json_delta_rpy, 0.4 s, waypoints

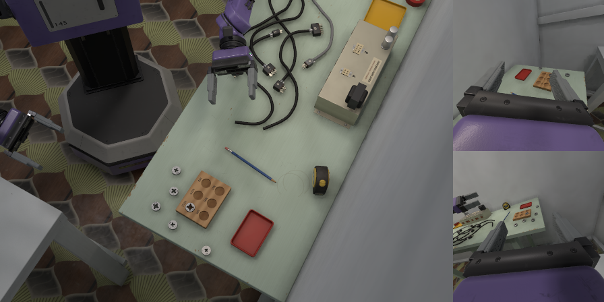R 503 -150 168, 67 74 -7, 73 -67 -14, 94. L 514 321 213, 95 -30 -7, -31 -89 -34, 94. Camera 1107 116 1368, -36 12 -92, 28 96 1

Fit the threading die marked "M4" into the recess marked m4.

{"right": {"position": {"x": -0.7, "y": -0.4, "z": -22.0}}, "left": {"position": {"x": 0.2, "y": 0.0, "z": -22.8}}}
